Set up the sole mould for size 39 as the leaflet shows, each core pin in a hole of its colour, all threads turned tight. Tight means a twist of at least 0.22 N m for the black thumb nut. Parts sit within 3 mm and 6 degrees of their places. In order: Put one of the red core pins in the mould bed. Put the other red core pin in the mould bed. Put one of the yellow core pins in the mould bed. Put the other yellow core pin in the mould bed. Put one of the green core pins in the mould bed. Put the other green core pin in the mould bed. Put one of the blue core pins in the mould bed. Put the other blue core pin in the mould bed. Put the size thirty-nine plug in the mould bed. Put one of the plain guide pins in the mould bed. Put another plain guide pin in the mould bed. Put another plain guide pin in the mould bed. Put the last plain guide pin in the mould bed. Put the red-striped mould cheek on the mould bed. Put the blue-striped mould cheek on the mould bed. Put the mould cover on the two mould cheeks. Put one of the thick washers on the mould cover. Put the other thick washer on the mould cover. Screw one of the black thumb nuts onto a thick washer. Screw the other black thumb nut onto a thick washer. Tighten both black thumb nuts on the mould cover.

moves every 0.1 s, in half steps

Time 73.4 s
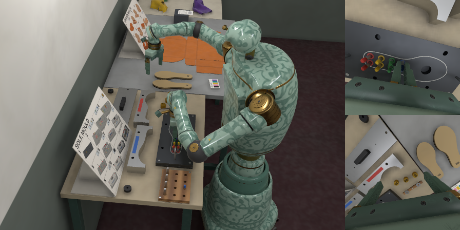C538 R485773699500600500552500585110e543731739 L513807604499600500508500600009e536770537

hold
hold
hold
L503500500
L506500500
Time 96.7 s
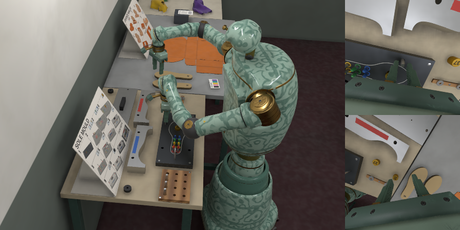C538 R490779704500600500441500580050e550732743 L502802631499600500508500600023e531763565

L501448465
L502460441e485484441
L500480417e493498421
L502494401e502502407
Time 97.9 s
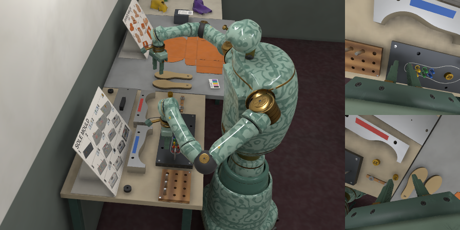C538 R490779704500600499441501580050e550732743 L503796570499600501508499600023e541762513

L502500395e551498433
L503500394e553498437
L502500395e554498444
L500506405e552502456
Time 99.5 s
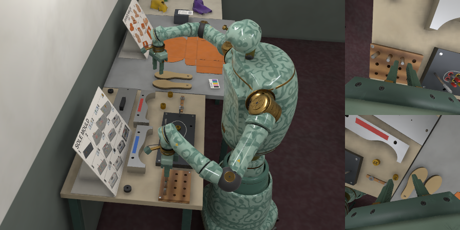C538 R490779704500600500441500580050e550732743 L504802537499600501508499600023e562766495

hold
hold
Le500490494
Le496468482
Le493452476
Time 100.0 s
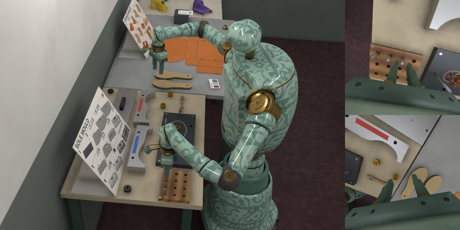C538 R490779704500600500441500580050e550732743 L504802537499600500508500600023e561762493

Le493446476
Le493446479
Le491446483
L501498501e491448486
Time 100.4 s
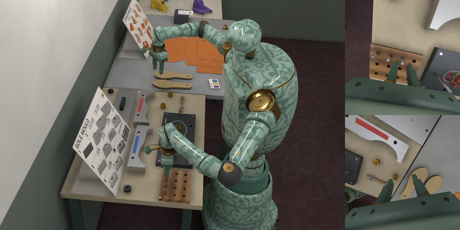C538 R490779704500600500441500580050e550732743 L504802537499600500508500600023e559750489

Le491450489
Le490448490
Le490446493
Le493460496
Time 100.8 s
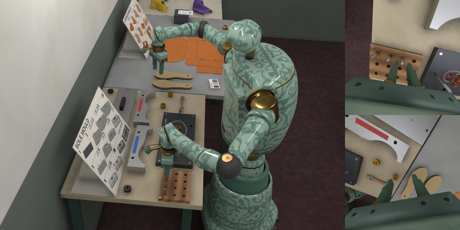C538 R490779704500600500441500580050e550732743 L504802537499600500508500600023e557739487

hold
hold
hold
L500504500
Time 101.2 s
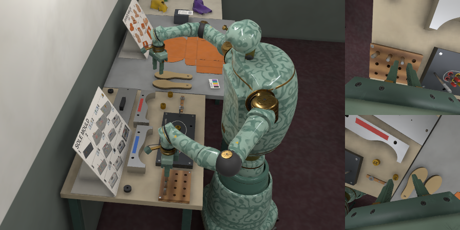C538 R490779704500600500441500580050e550732743 L504802537499600500508500600023e557737487

L500510500
L501520499
L501524499
L500520500
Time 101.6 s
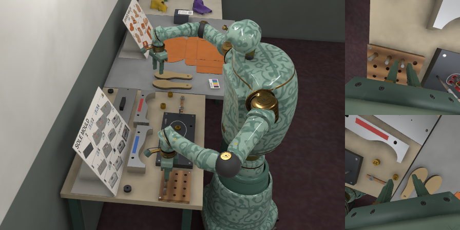C538 R490779704500600500441500580050e550732743 L504807537499600500508500600023e557739487

L500512500
L500506500
hold
hold
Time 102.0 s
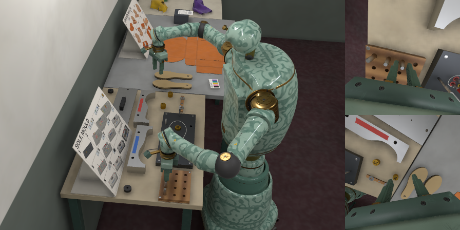C538 R490779704500600500441500580050e550732743 L504808537499600500508500600023e556740488

L501498499500500500478
hold
hold
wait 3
L500496500
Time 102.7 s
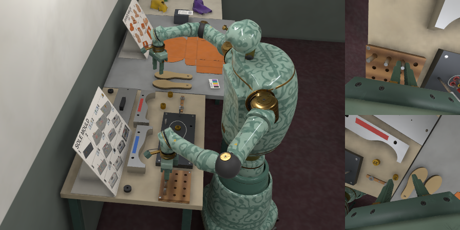C538 R490779704500600500441500580050e550732743 L504808537499600500508500600011e556740487

L501480501
L506466506500502500500
L519468524500504500500
L535480545500508500500
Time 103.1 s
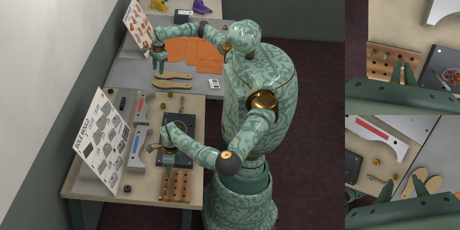C538 R490779704500600500441500580050e550732743 L507802540499600500510500599011e556737487

L546488564500512500500
L553494580500516500500
L555496587500520500500
L552496590501520499500
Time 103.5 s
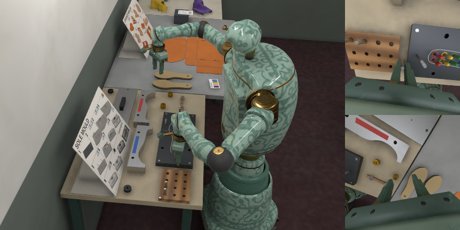C538 R490779704500600500441500580050e550732743 L518801558499600500523501597011e550737492

L549496593501522499500
L545496594500526500500
L541496596500526500500
L535496596501526499500
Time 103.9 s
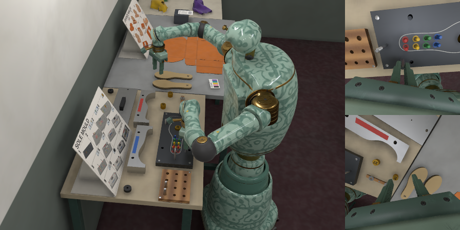C538 R490779704500600500441500580050e550732743 L527801579499600499541501591011e537738505

L532496599501526499500
L528496600501526499500
L521496602501526501500
L518496602501524501500e470508602
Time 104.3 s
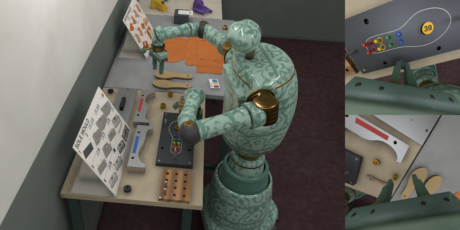C538 R490779704500600500441500580050e550732743 L532800602499600499559501581011e525738527

L515494602501520499500e479512602
L510494602501518499500e487508602
L505498592501516501500e494506589
L502500578501512501500e501508574
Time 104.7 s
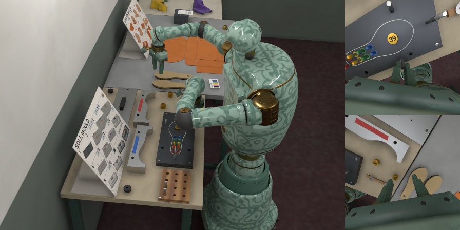C538 R490779704500600500441500580050e550732743 L535800623499600499569501573011e522739550

L501508551503506500500
L499514527503504500500
L497510511
hold
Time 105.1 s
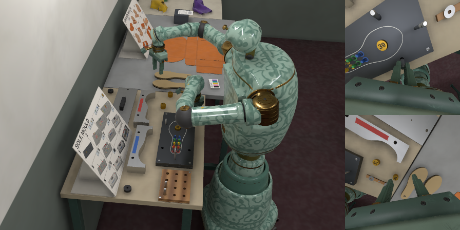C538 R490779704500600500441500580050e550732743 L534802629500600500571500571011e523742557

L499500499
hold
hold
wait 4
L501504496499500501500
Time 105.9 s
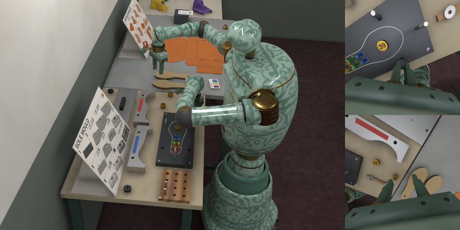C538 R490779704500600500441500580050e550732743 L534802629500600500571500571011e523742557

L503508497
hold
L501502499
L501504499
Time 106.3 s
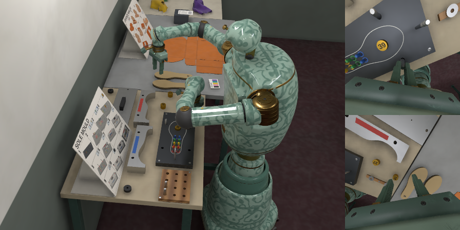C538 R490779704500600500441500580050e550732743 L534803628499600500571501571011e523743557

L501508499
L500510500
L500514500
L501516499
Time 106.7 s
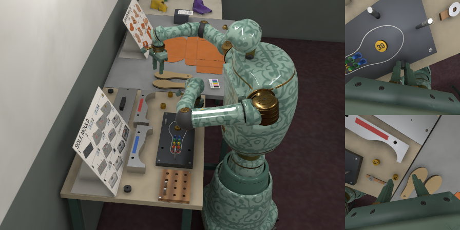C538 R490779704500600500441500580050e550732743 L534806628499600500571501571011e523745557

L501512499
L501506499
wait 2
L501500499500500500512
hold
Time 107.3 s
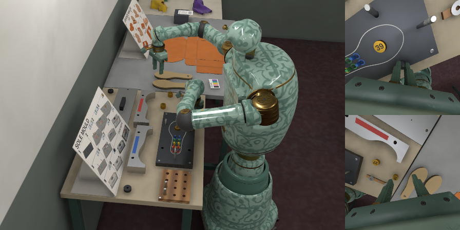C538 R490779704500600500441500580050e550732743 L534807628499600500571501571011e523746557

hold
hold
hold
hold
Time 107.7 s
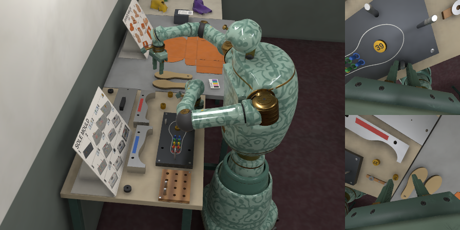C538 R490779704500600500441500580050e550732743 L534807628499600500571501571023e523746556

L501488499
L500466497
L496448484500498500500
L490442465500496500500
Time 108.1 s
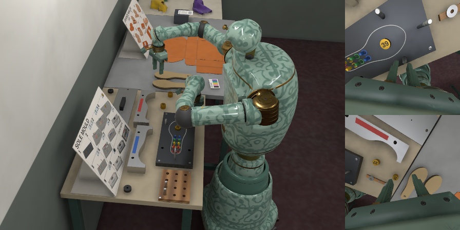C538 R490779704500600499441501580050e550732743 L534799626499600500570501572023e522741555

L481450442500492500500e494464441
L475464420499488499500e499476418
L472476406499484499500e507480404
L470480401500482500500e517482399
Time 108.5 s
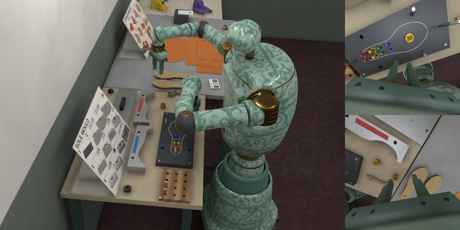C538 R490779704500600499441501580050e550732743 L528792608499600500562500578023e522734538

L469482400500480500500e526482399
L469482400499478499500e531482402
L469482400499476499500e538484406
L469484400497476500500e544486412
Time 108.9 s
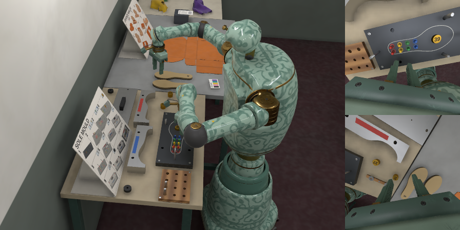C538 R490779704500600499441501580050e550732743 L521788586499600500548500588023e530730516

L469484400499476501500e551488416
L469488400500474500500e556492423
L469496400499476499500e557498430
L468504399497476500500
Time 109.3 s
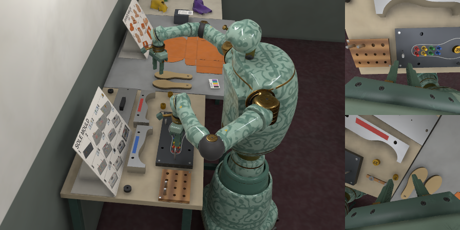C538 R490779704500600499441501580050e550732743 L515786563499600500531500595023e542729498

L469512400497476500500
L471522404500480500500
L469528406500482500500
L469530403499482501500
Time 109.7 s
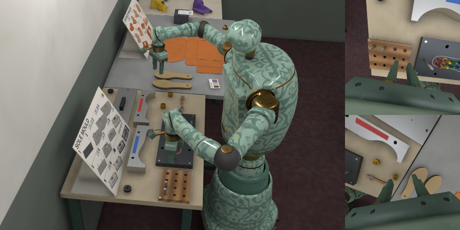C538 R490779704500600500441500580050e550732743 L508791542499600500516500599023e555732488

L472534411499486501500
L476538424499490501500
L482540446499492501500
L491540475
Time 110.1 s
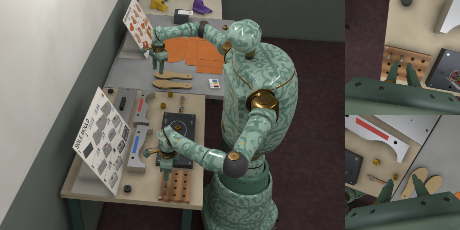C538 R490779704500600500441500580050e550732743 L503799527499600500508500600023e562735484

L498530493
hold
L501502501
hold
hold
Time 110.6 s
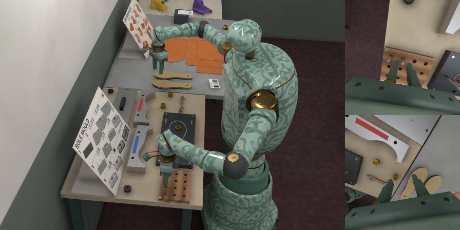C538 R490779704500600500441500580050e550732743 L503802527499600500508500600023e562737484

hold
L500502500
L500508500
L500518500
L500524500
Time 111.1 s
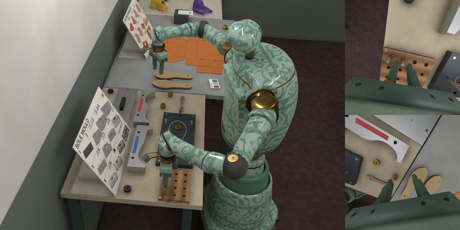C538 R490779704500600500441500580050e550732743 L503805527499600500508500600023e562738484

L501520501
L501512501
hold
hold
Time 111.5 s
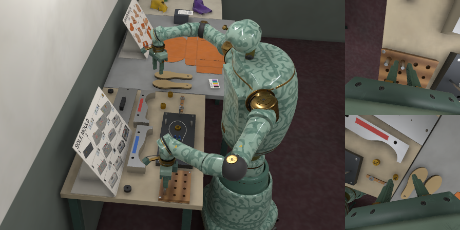C538 R490779704500600500441500580050e550732743 L503808527499600500508500600023e561740484

L501500499500500500478
hold
hold
hold
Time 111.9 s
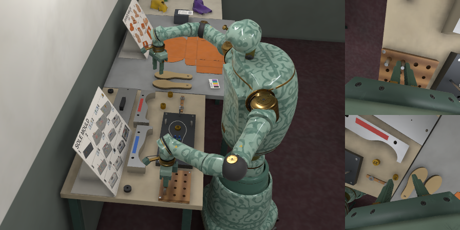C538 R490779704500600500441500580050e550732743 L503808527499600500508500600011e562740484

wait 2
L500496500
L501482501
L502466507
L499468527
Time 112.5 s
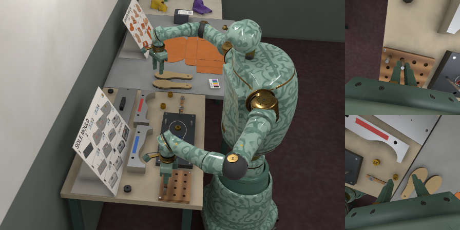C538 R490779704500600500441500580050e550732743 L503803528499600500508500600011e562738484

L496480550
L495488571
L495492588
L496492596
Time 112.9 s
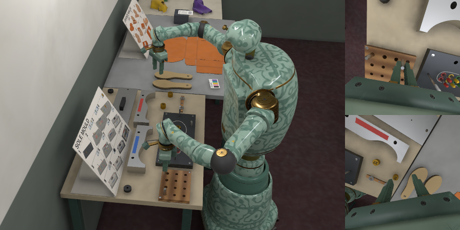C538 R490779704500600500441500580050e550732743 L502801545499600499508501600011e552738490

L494492598
L493494599
L493494599
L496494599
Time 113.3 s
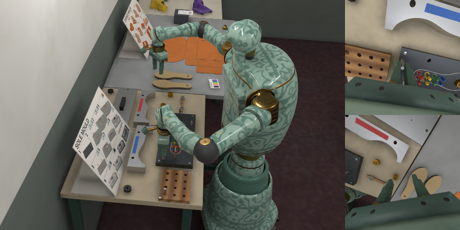C538 R490779704500600500441500580050e550732743 L500800567499600499508501600011e539737503

L496494596
L495494585
L497496569
L499506547
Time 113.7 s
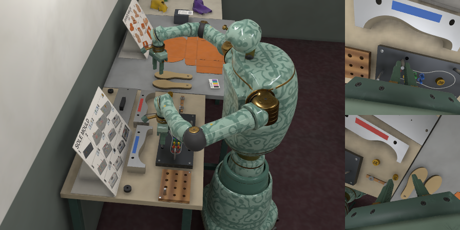C538 R490779704500600500441500580050e550732743 L499799584499600499508501600011e530737517

L500514525
L500510508
hold
hold
hold
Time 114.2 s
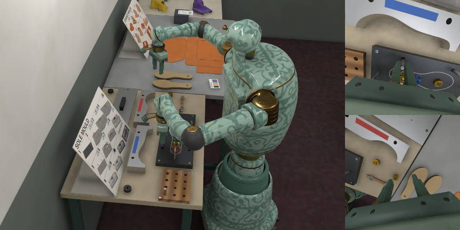C538 R490779704500600500441500580050e550732743 L499801586499600500508500600011e528738520

L501504501
L500510503
L499510501
L500510500
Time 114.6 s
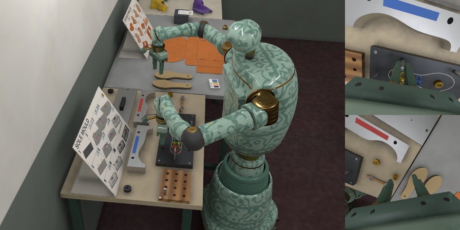C538 R490779704500600500441500580050e550732743 L498803586499600500508500600011e528739520

L501512499
L501514499
L501514499
L500512500
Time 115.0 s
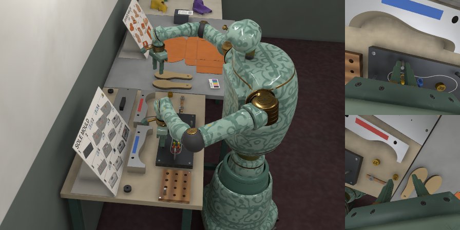C538 R490779704500600500441500580050e550732743 L498806586499600500508500600011e529741521

hold
hold
L503502500500500500512
hold
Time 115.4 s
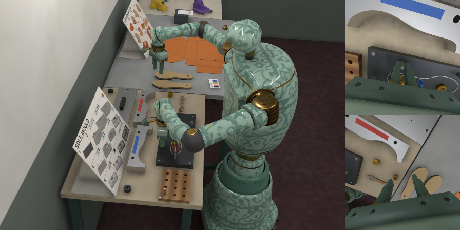C538 R490779704500600500441500580050e550732743 L498807586499600500508501600022e529742521

L500500500
L500498500
L500494500
L501478499
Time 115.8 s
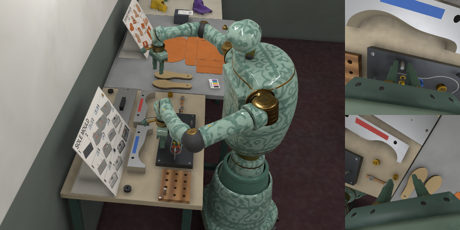C538 R490779704500600500441500580050e550732743 L498807586499600500508500600023e529742521

L501458493
L503450477
L504452456
L505468429e529486442
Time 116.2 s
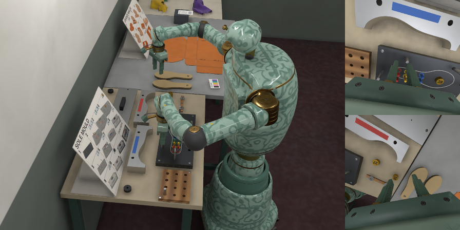C538 R490779704500600499441501580050e550732743 L499797581499600500508500600023e530735515

L505486409
L504498401
L504500398
L506500400
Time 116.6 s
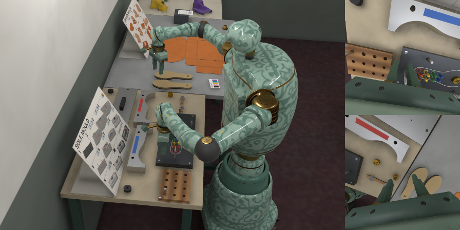C538 R490779704500600499441501580050e550732743 L500795560499600500508500600023e541735500

L506500400
L506500397
L506500400
L506500400
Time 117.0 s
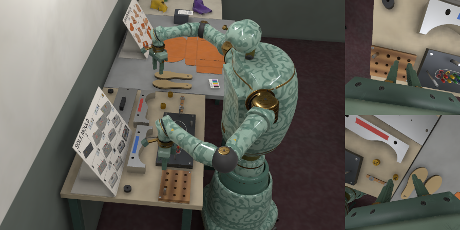C538 R490779704500600499441501580050e550732743 L501795537499600500508500600023e555734488

L504502401
L503510417
L503520436
L502528463
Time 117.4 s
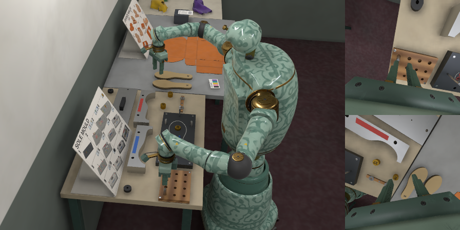C538 R490779704500600500441500580050e550732743 L502798519499600500508500600023e565735482

L501530484
L501520496
hold
hold
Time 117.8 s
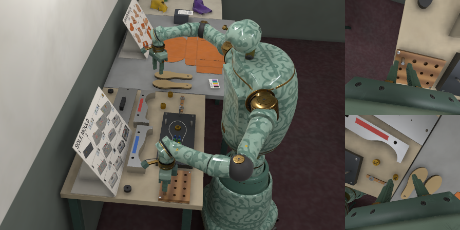C538 R490779704500600500441500580050e550732743 L502802517499600500508500600023e566737482

hold
hold
R497498489500494500500 L500502500
R488500475500488500522 L500508500
R478516456500476500500 L500518500
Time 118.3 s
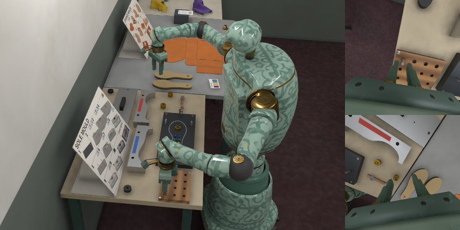C538 R489779701500600500437500578062e548733741 L502803517499600500508501600023e566737482

R470532440500460500500 L500524500
R464542428500444500500 L500520500
R459546421500434500500 L500512500
R459548418500430500500 L501506501
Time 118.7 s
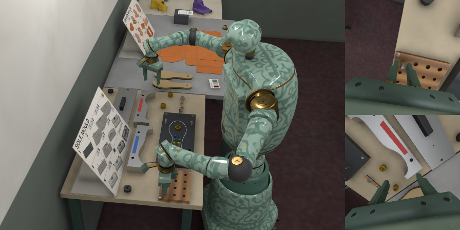C538 R481788686501600500412501547072e535741732 L502808517499600500508500600023e565739482

R459550418499428501500e445556436 L503502500500500500478
R461548423500438503500e455554434
R467544431500454503500e462544438 L500498500
R478536454499472501500
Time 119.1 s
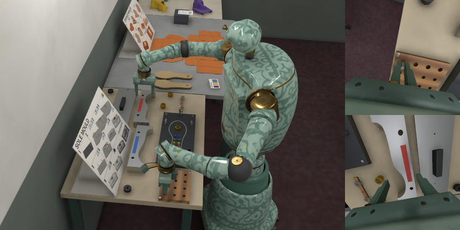C538 R473798669501600500400501503072e525752718 L502808517499600500508500600011e565739482

R488530478500486500500
R494516492
hold
hold
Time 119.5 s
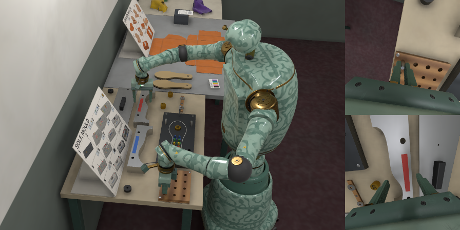C538 R471803665501600500400501496072e523754714 L502808517499600500508500600011e565739482

hold
hold
L500496500
L501480501
L504466507
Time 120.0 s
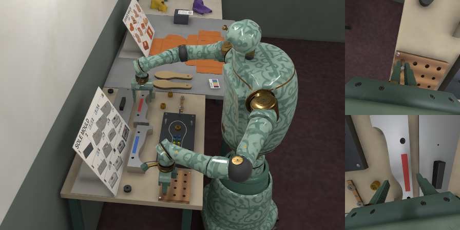C538 R471803665501600500400501497072e523755714 L502805517499600500508500600011e565738482

L513470524
L522480546
L531488569
L536492586
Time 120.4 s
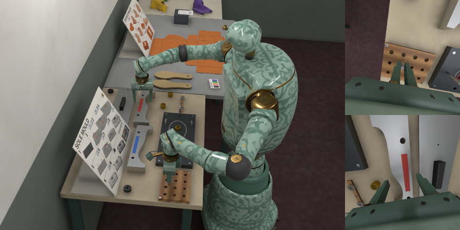C538 R471803665501600500400501497072e523754714 L507801529499600499508501600011e564737483

L541494590
L541496590
L541496593
L541494593
